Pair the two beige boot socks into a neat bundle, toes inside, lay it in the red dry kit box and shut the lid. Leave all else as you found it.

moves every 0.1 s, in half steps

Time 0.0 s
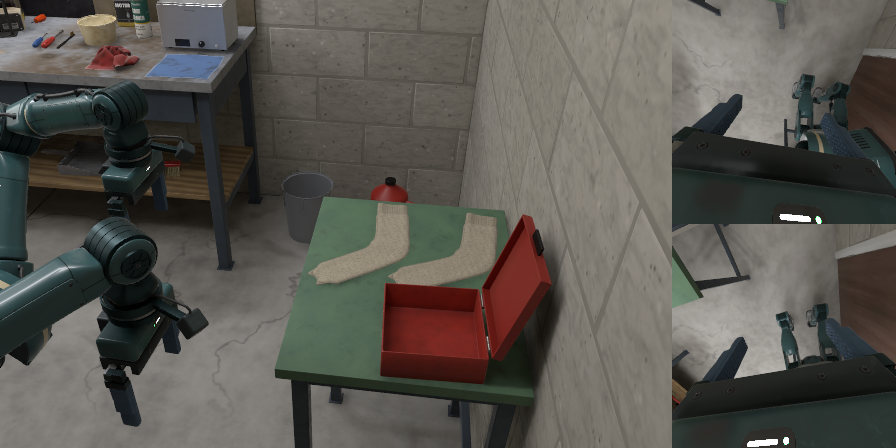C535 R441656383500600501480501402110e387616333 L422647457499600500480500402110e360618489

hold
L501500502
L502502510499498498500
L504506524497494495500
L507512539493490490500
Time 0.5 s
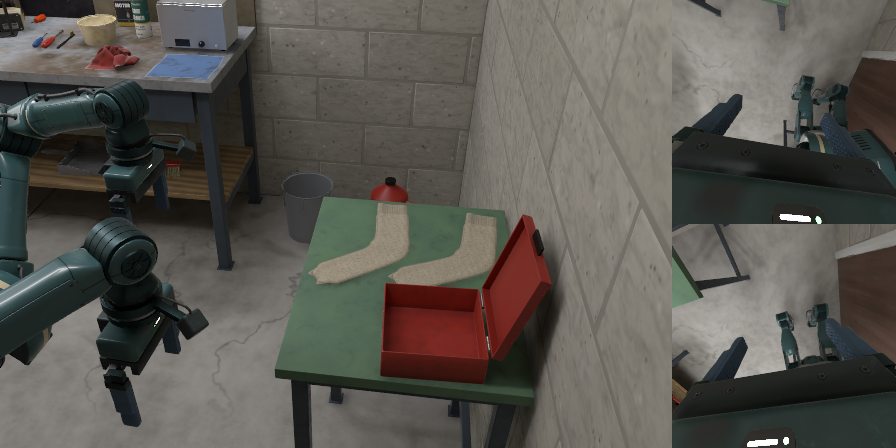C535 R441657383500600501480501402110e387616333 L422647458500600500481500402110e359619491

L512518552490488490500
L519526562489486488500
L525536568487484485500
L529546570486484483500e497580556
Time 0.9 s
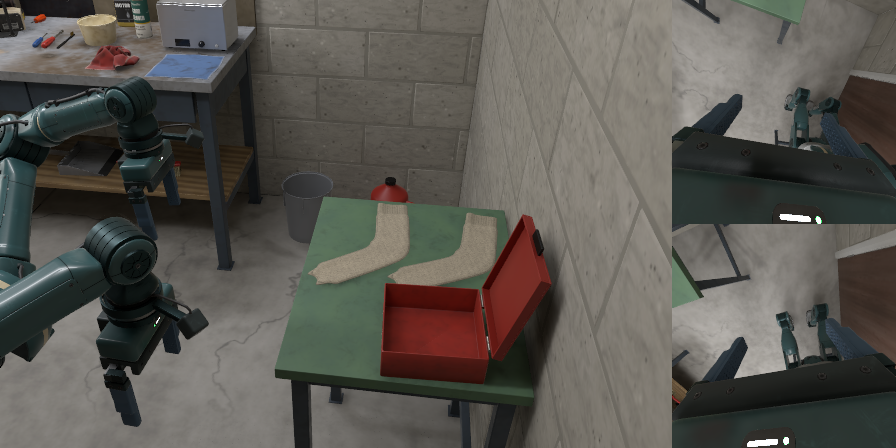C535 R441657383500600501480501402110e387616333 L426653471510599492491493401110e356630500

L537558567485486486500e509592555
L548568555485488486500e520598550
L558574538487490485500e530600540
L567574519490494485500e546600531
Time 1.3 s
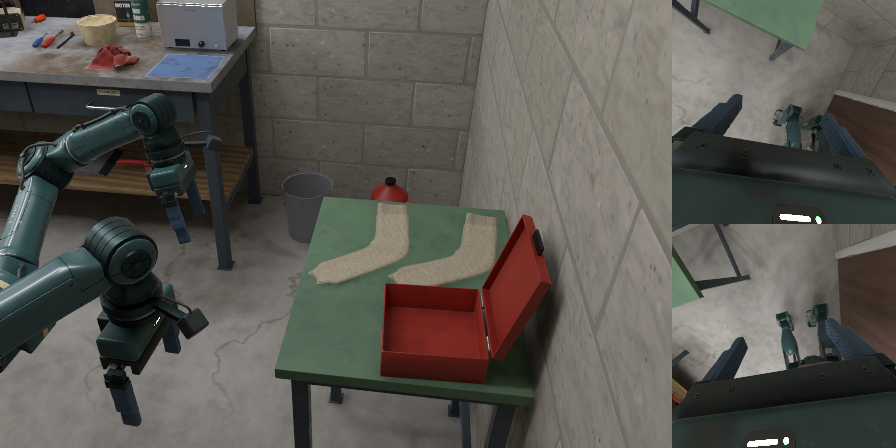C535 R441656383500600501480501402110e387616333 L436666483522596482499482402110e360651510

L577572498493500486500e561596521
L585564475494504485500e573586510
L590554454499508484500e584574498
L592538436502510482500e590564486
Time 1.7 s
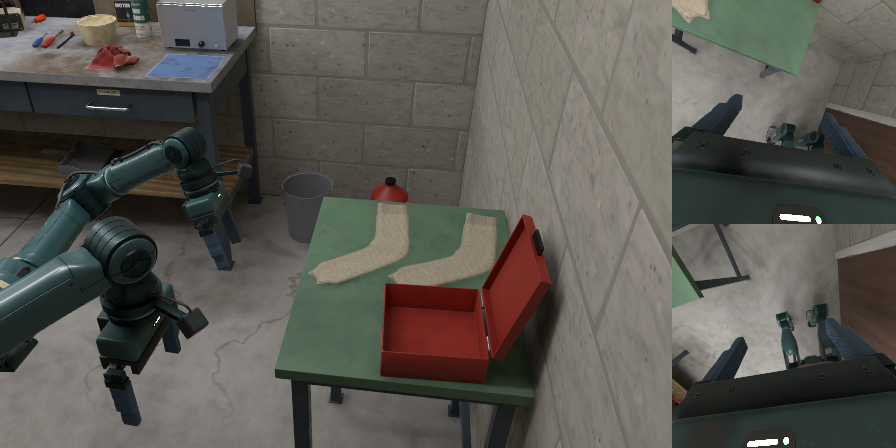C535 R441656383500600501480501402110e387615333 L453680478532592477494478403110e375669513

Re498500501 L589524421505512479500e592548478
L580506413508514477500e588530473
L570492412511514478500e582514467
L562486413510514479500e574504466
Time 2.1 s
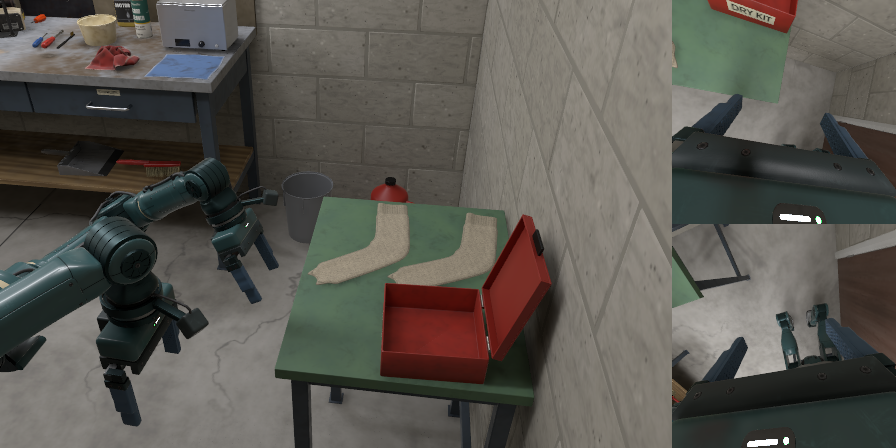C535 R441656383500600501480501402110e386615333 L470683461543587479482485403110e394677507

L551480419510512479500e562498467
L539478429509510482500e550492470
L528478442509508484500e539490475
Re501500497 L519482460506506488500e525490483
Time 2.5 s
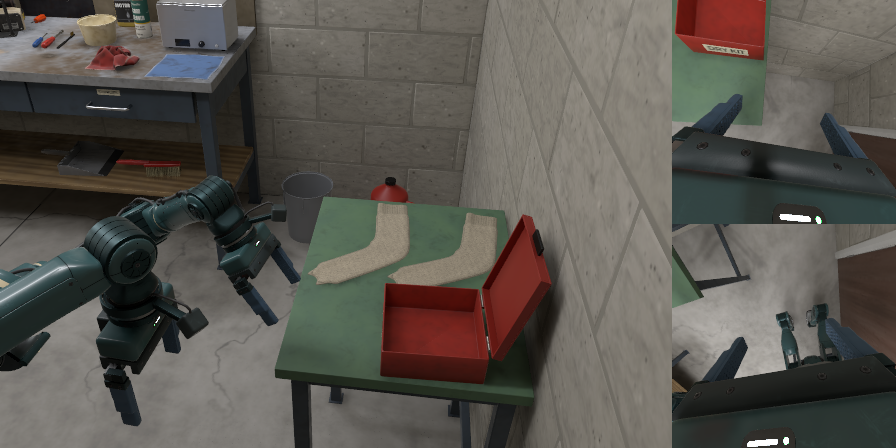C535 R441656383500600501480501402110e386615333 L479679447552583480473494404110e406675500

L510490476503504493500
L505496489501502497500
hold
hold
hold
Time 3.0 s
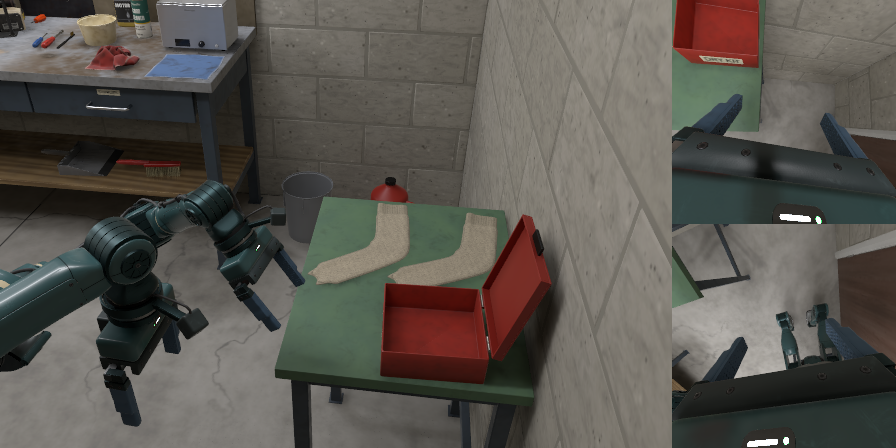C535 R441656383500600501480501402110e387615333 L481677442556581481471498404110e408674498

B500501500
B501503500
B501505500
B502506500
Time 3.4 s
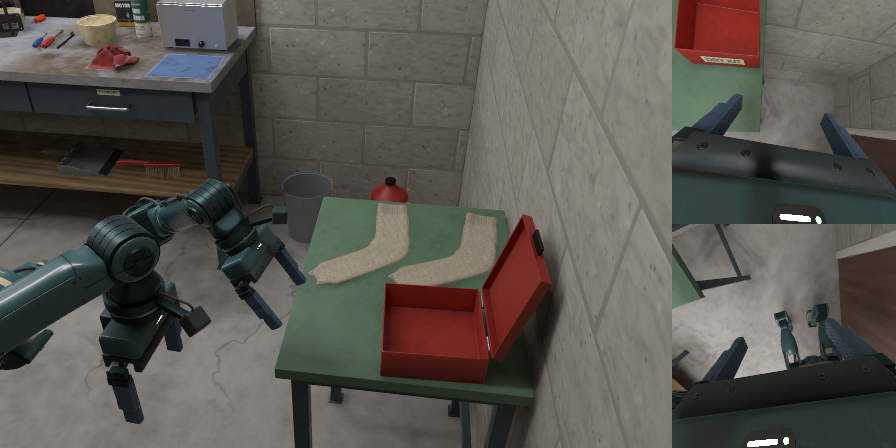C535 R441656384500600501480501402110e387615334 L481677443555581481471497404110e408674499

B502508500
B503511500
B503513500
B504515500
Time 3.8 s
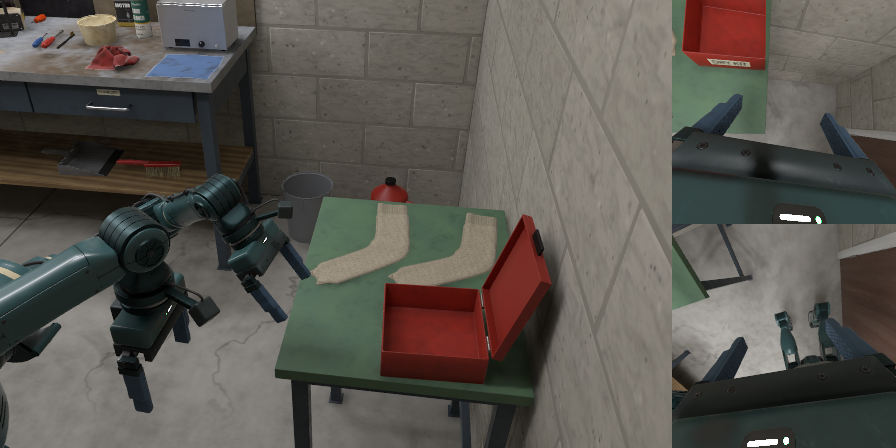C535 R444657389500600501480501402110e389615337 L483677448555581481471497404110e410674503

B505517500
B505518500
B505520500
B506522500
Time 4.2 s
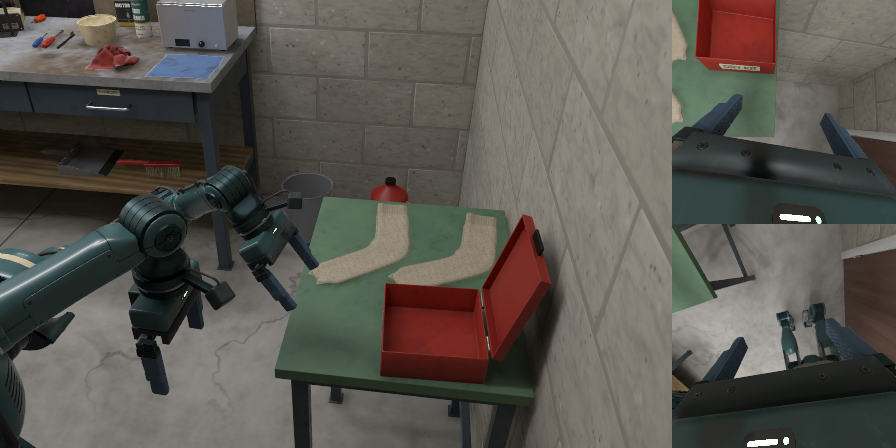C535 R447656396500600501480501402110e392615344 L487677455555581481471498404110e414674510

B507524500
B507525500
B507527500
B507529500
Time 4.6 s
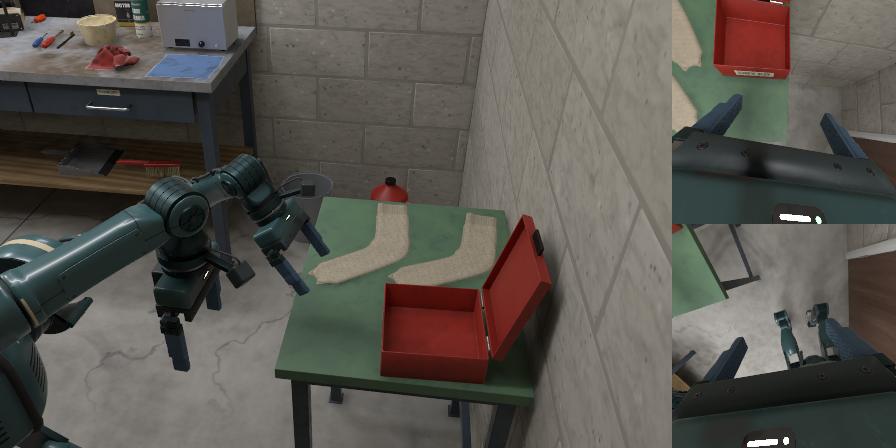C535 R452656406500600501480501402110e398615354 L492677465555581481471497404110e419674520

B508530500
B509531500
B509533500
B509534500
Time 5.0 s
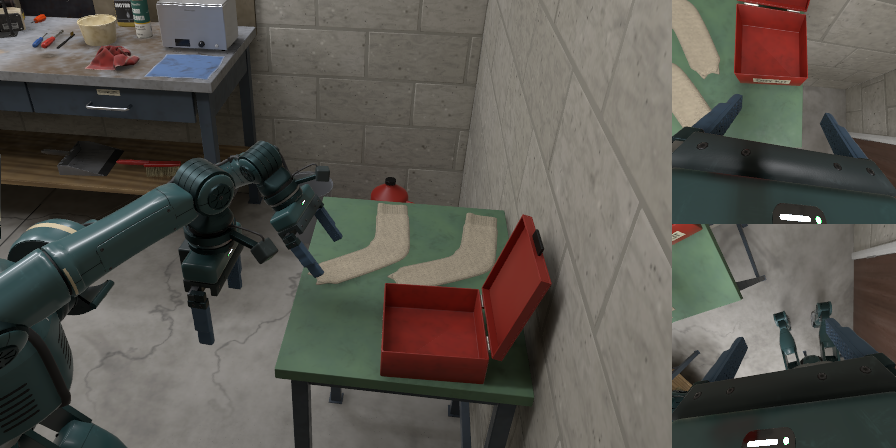C535 R459656419500600501480501402110e404615366 L499677478555581481471498404110e425674532

B509535500
B510536500
B510537500
B510538500
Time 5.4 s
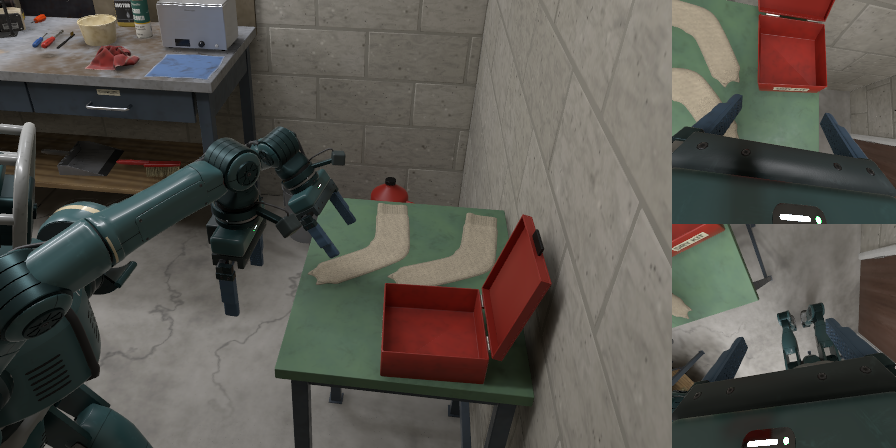C535 R466657433500600501480501402110e411615381 L506677492555581481471497404110e432674546

B510539500
B511540500
B511540500
B511541500
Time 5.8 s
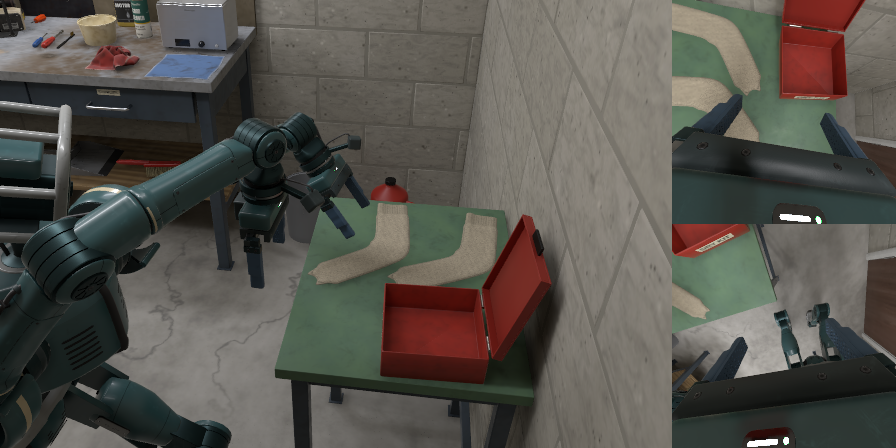C535 R473657447500600501480501402110e418615396 L513677506555581481471497404110e440674562

B511542500
B511542500
B511542500
B511542500
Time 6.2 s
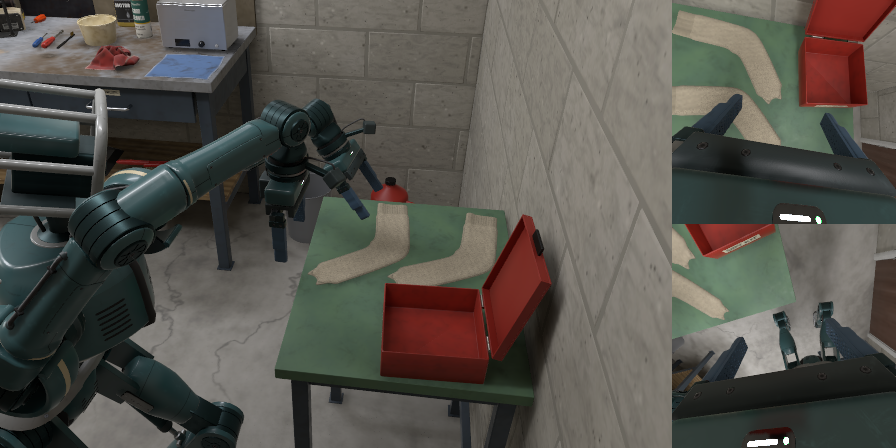C535 R482656465500600501480501402110e427615412 L522677524555581481471497404110e448674578

B511542500
B511542500
B511541500
B512542500
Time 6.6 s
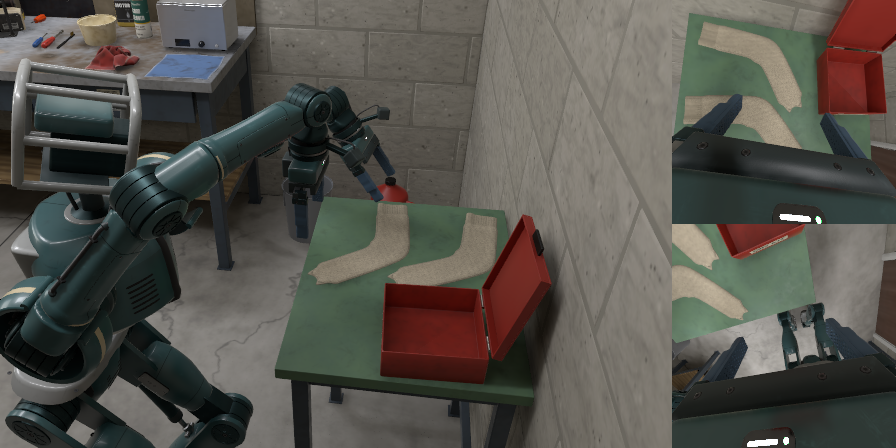C535 R490656482500600501480501402110e435615429 L530677541555581481471497404110e456674595

B511541500
B511541500
B511540500
B511540500
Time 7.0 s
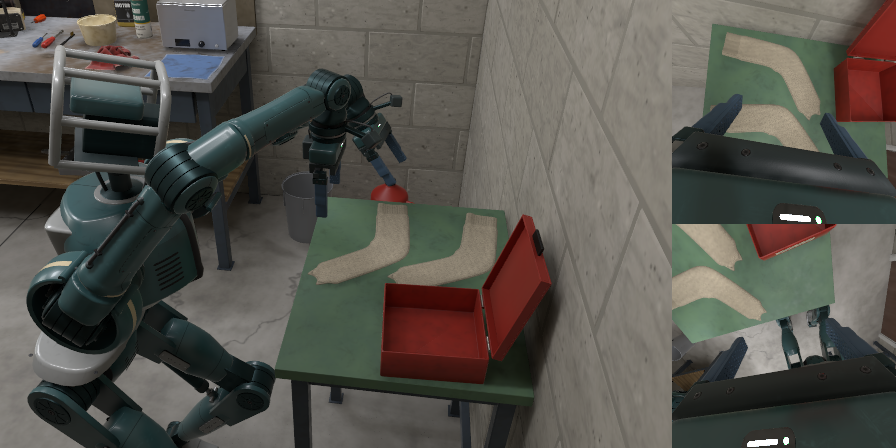C535 R497656496500600501480501402110e443615445 L537677554555581481471497404110e464674611

B510539500
B510538500
B510537500
B510536500
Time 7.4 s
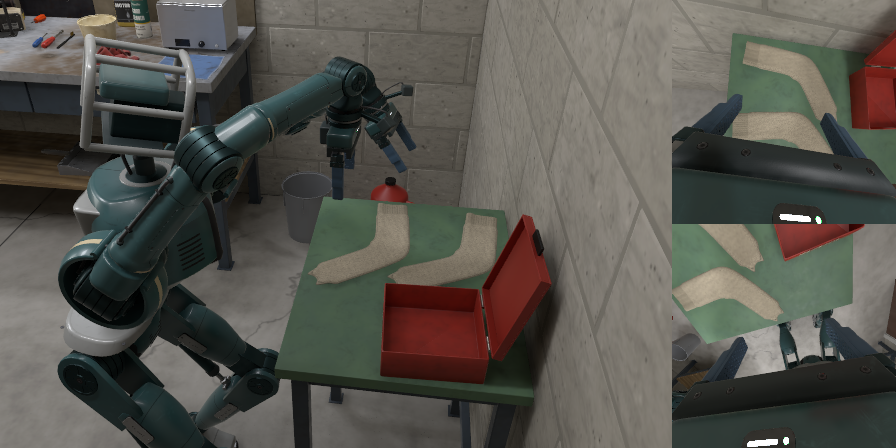C535 R506656512500600501480501402110e450615460 L545677571555581481471497404110e471674626

B509535500
B509534500
B509533500
B508531500
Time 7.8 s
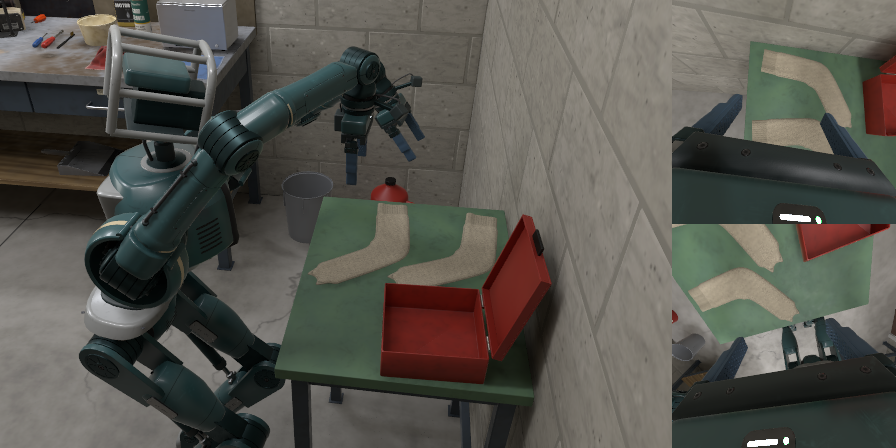C535 R512657526500600501480501402110e457615473 L552677584555581481471497404110e478674639

B508529500
B508528500
B507526500
B506525500
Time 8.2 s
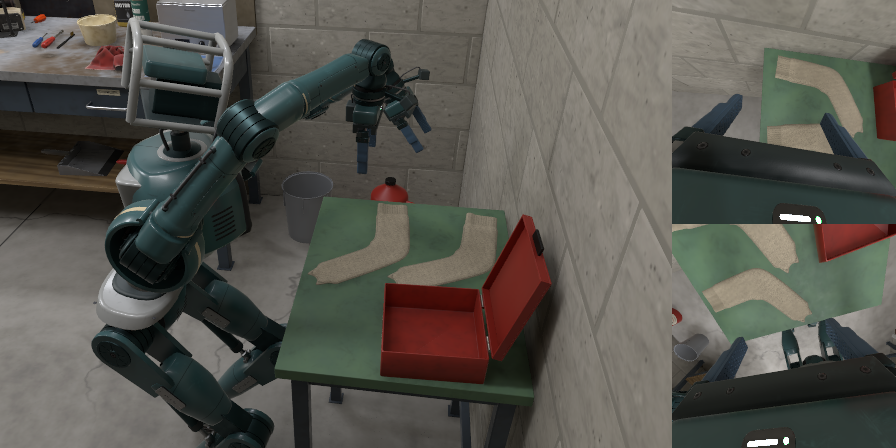C535 R518657536500600501480501402110e463615484 L558677595555581481471497404110e484674650

B506524500
B506522500
B506520500
L500500500 B505518500
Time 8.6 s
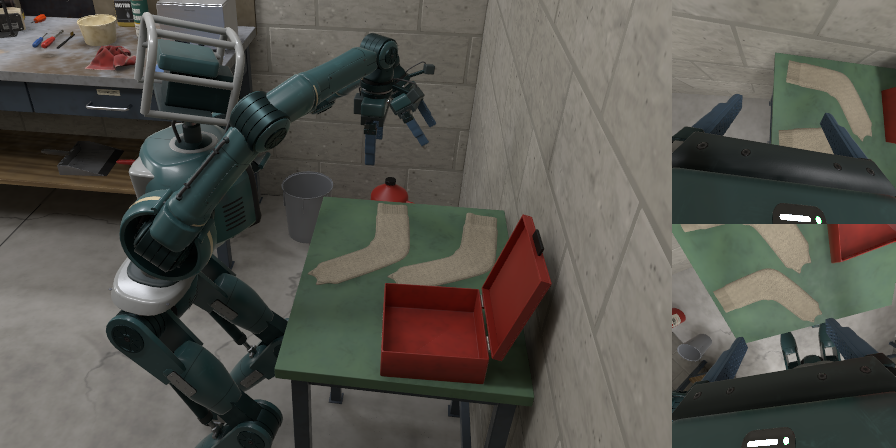C535 R522657545500600501480501402110e467615493 L562677604555581481471497404110e488674659

B504516500
B504514500
B503512501
B503510500
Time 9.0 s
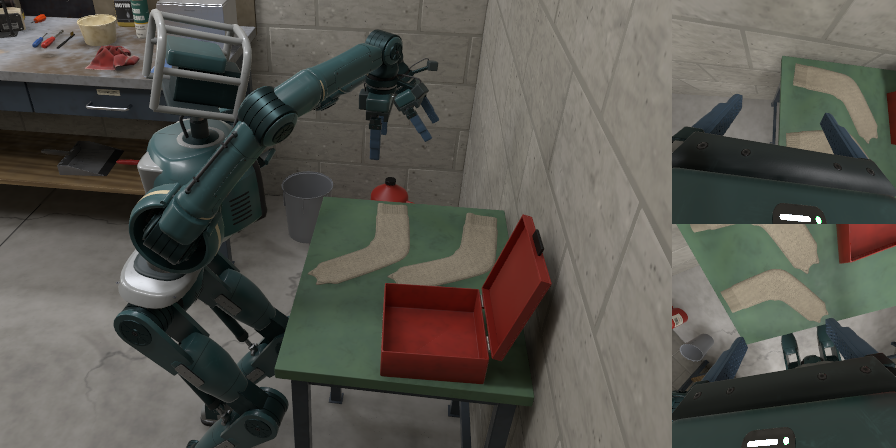C535 R525657550500600501480501402110e470615499 L564677609555581481471497404110e491674665

B502509500
B502507500
B501504500
B501502500
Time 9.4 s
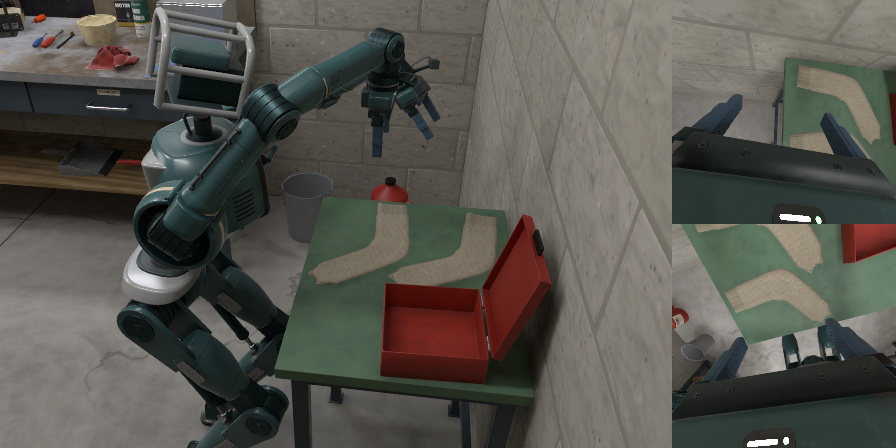C535 R526657553500600501480501402110e471615502 L566677612555581481471497404110e492674668

hold
hold
hold
hold
R504522488500516500490 L514510488501500504490
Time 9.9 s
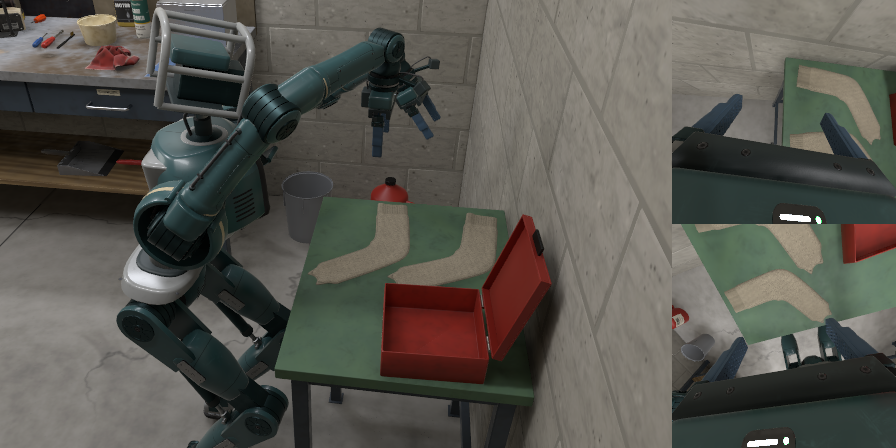C535 R526657552500600501479501402110e472615502 L566677611555581481471497404110e492674668

R509544474502532499480 L527522479501500509480
R510556466502538499500 L534528472504500512500
R510554466502538499479 L533528474504498512482
R510554469501540497500e494494477 L533526474502498510500
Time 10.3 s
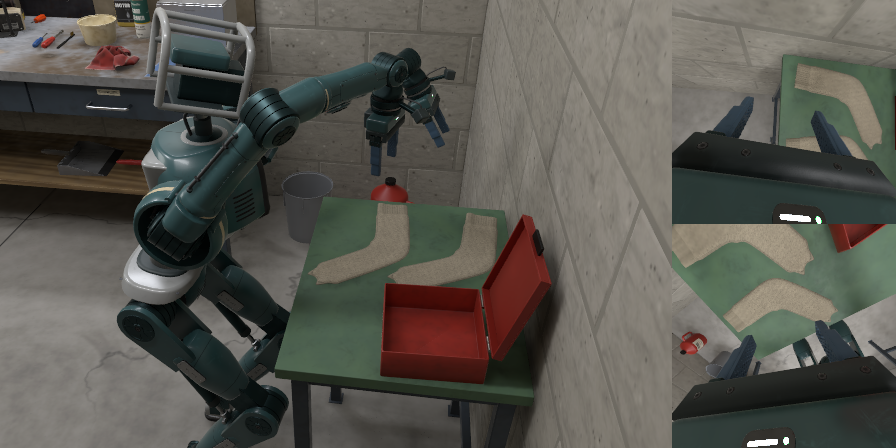C535 R528667547501600501457502410083e471614495 L572682607549585483472497404081e500675661

R510554469501540497486e493494483 L533526474502498510488
R510552469502538499500e500500478 L533526474502500510500
R510552469502538499488e508508470 L532526473502500510489
R510554469502538499500e509510472 L532526473502498510500
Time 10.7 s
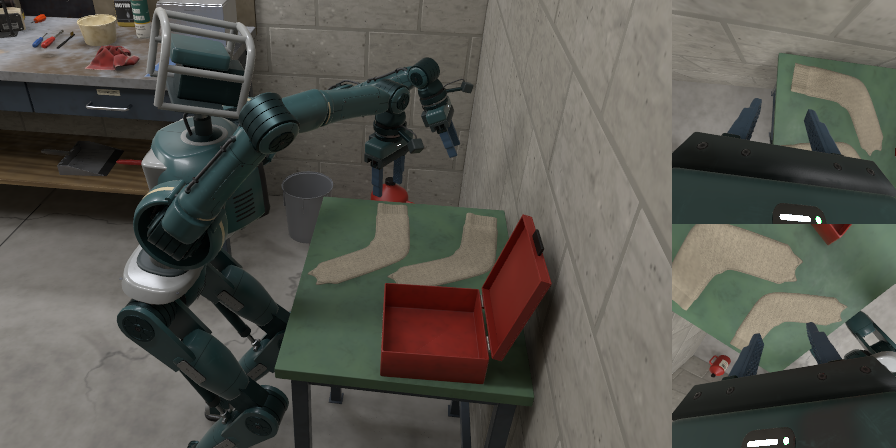C535 R530679539502600502430503428060e471614490 L579688600541590485473496404060e507676653

R510552469502538499489e506506477 L533526474502498510489
R509554467501540497500e511512473 L533526474501500512500
R510552469501538497490e514518468 L533526474501500512489
R510554469502536499500e517520469 L532528473502500510500
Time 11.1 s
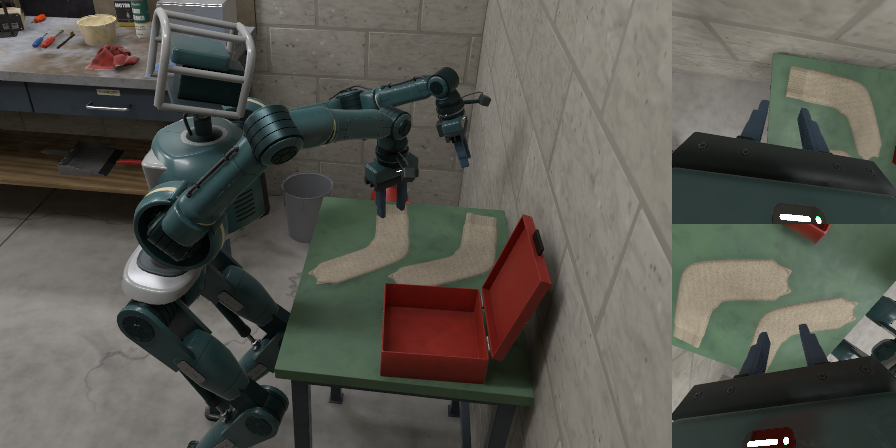C535 R532689533504600502415504448042e474617485 L586693596534593486473495404042e513675644

R510558466502534499495e519524467 L532532473503498508496
R510568466502528499500e524534464 L532550476502498506500
R512580465500518500500e528540463 L535568476501500504500
R513592462500508500500e533548463 L535586476499500503500
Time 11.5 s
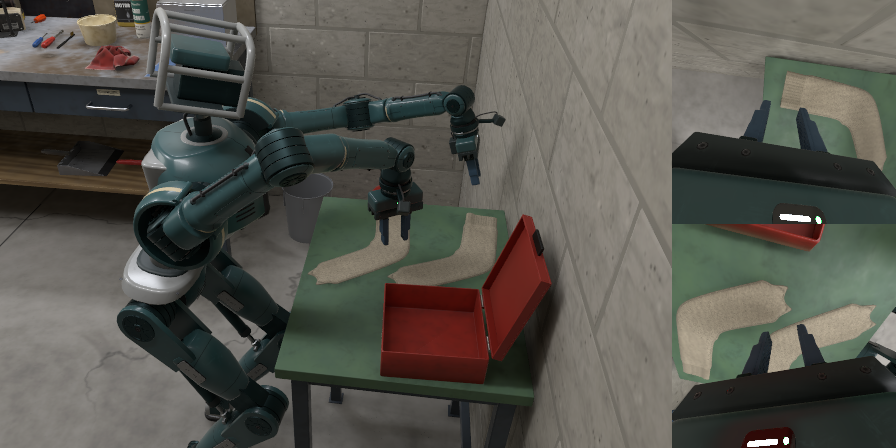C535 R535706525505600502406505467037e479624477 L593706589529595487474495404038e517677636

R511594463e531552464 L532590476
R506562477e520536476 L519562485
R502520492e506512491 L507520495
R500498500499500498500
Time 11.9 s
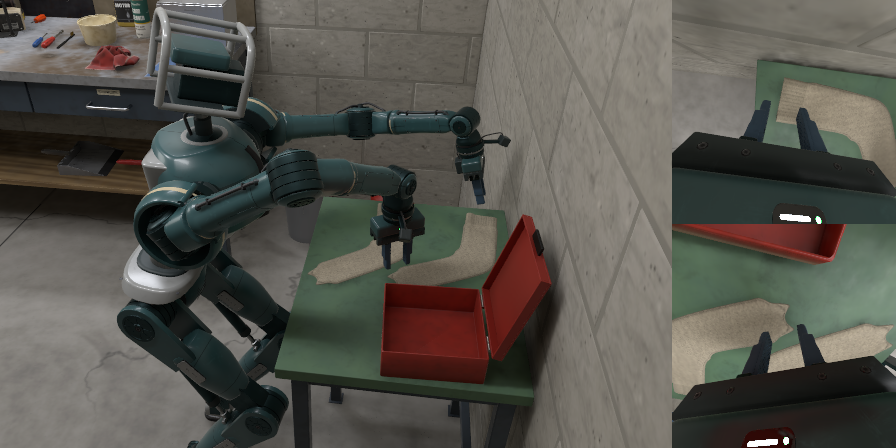C535 R536717521505600502406505467037e483631472 L597716587529595487474495404038e518682632

L500500500
R503502501 L502504499
R506518501e511518495 L501520494
R508536502e520534491 L502540492501502502500
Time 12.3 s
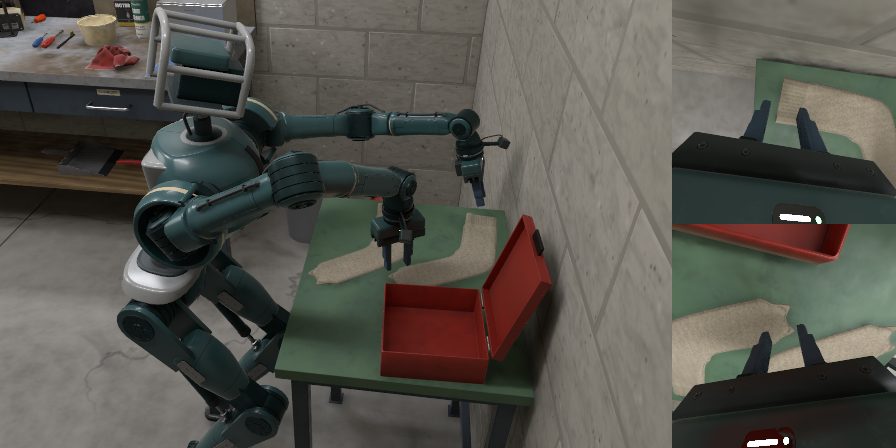C535 R536719521505600501406505467037e484632472 L597719586529595487474495404038e518683631

R512548499e521538495 L504552488501504502500
R512546499 L503550491
R507540500 L501544494
R504532502500500500488 L499534496499500498487
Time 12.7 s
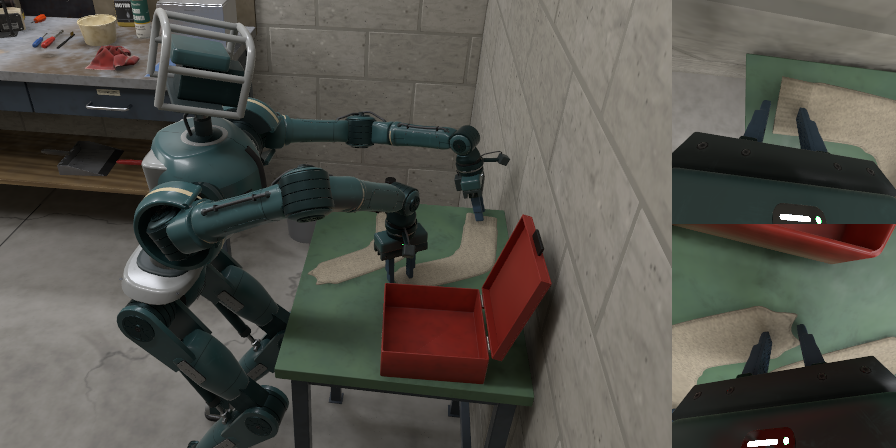C535 R538728521505600501406505467037e488639472 L597729584528595487473495404038e518687630

R505520504 L497520492
R511508505500500500477 L496510488500500500476
R512506504 L496510483
R512506504500500500491 L498510487501500502491
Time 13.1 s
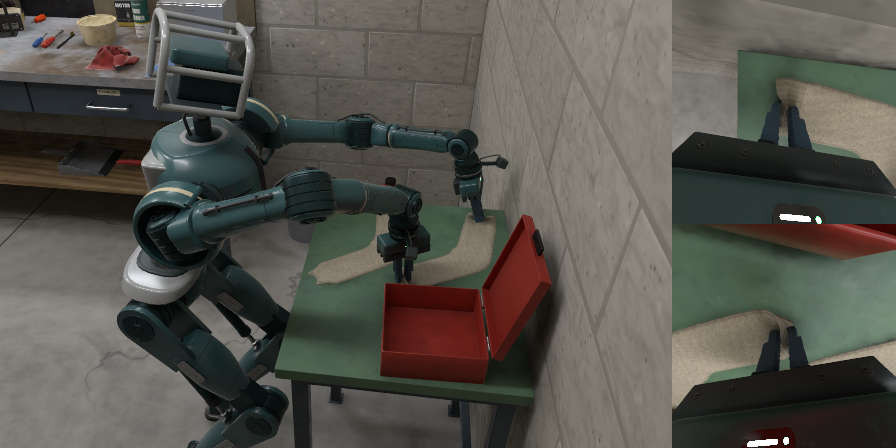C535 R540729522505600502406506468009e489641473 L596729582529595487473495404009e518688630

R514506503500500500494 L497510485501500502494
R512508504 L497510485
R508508502
R504508502499500503495
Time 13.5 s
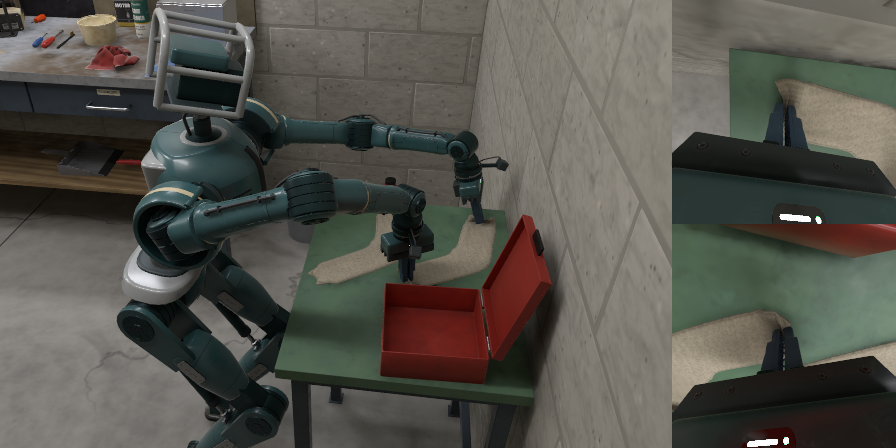C535 R542729523506600502406506468003e490642474 L596729580529595487473495404005e518689628

hold
hold
hold
R490470502500500500500 L488474501
R480434506 L475438503
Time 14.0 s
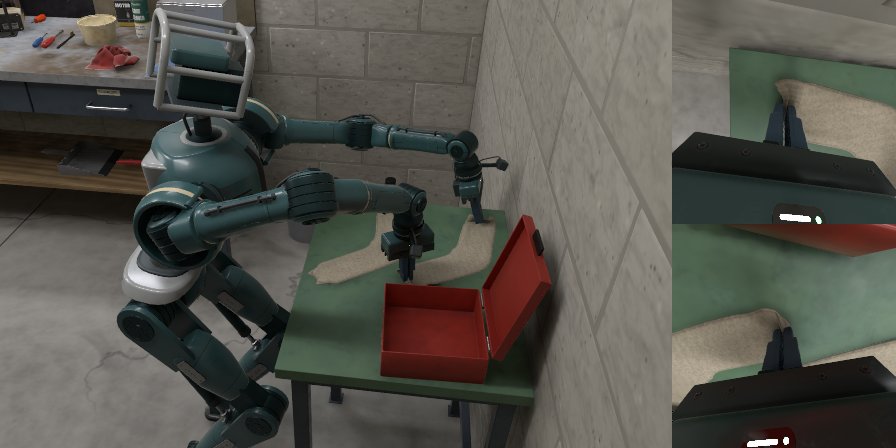C535 R542728523505600502406505468002e490641474 L595728580528595488473496404005e518688629

R474412508 L468412503498500501500e497462524
R470416506500498500500 L462416505499500503500
R465430505500496500500e468454488 L452432509500496507500
R458448502500494500500e466460487 L442450511501494512500
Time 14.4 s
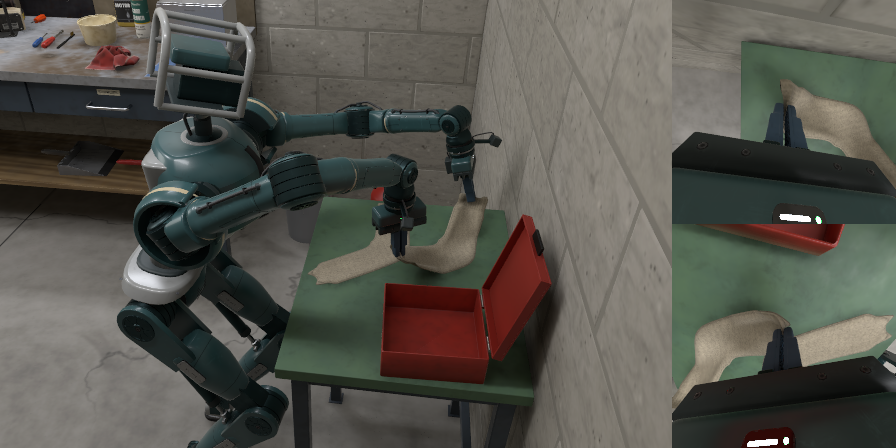C535 R537712524506600502406506467002e483631472 L589713581528595487473495404004e517681634

R448466502500492500500e467468481 L428468516501490516500
R441484499502488499500e468476476 L417484517500488522500
R436494498502486499500 L408496518500488524500
R433498498502486499500 L403502521501486526500e476494546
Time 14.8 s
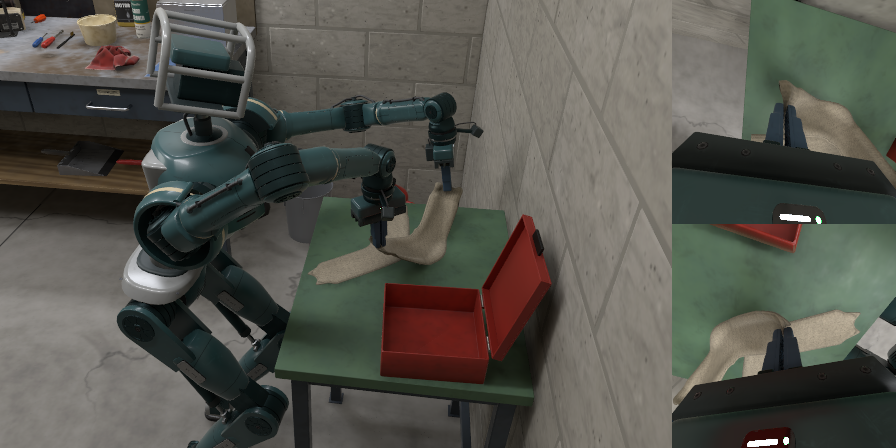C535 R524706524507600503409507459002e476625467 L571707584515598489482492402004e514681641

R434506500501488497500 L406508522502486523500e476482546
R438514502501490497500 L412514520502488520500e473484545
R442528504500492500500 L423530515501492516500e472500541
R444540507 L434542514501494512500e471510539
